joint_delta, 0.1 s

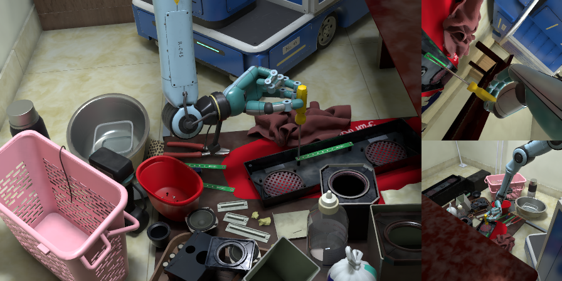R joints -39 102 15 44 -117 -98 -75, 506 528 226, -51 86 1, -86 -51 -3, 17, tips 18 39 148, 29 74 149, 8 74 149, -12 51 66, -26 49 61. Camera 1322 1165 1002, -50 -58 -65, -70 71 -10

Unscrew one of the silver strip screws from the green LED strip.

R500498501502501502499485t506530489i497481493m499486493r500500500l501499501
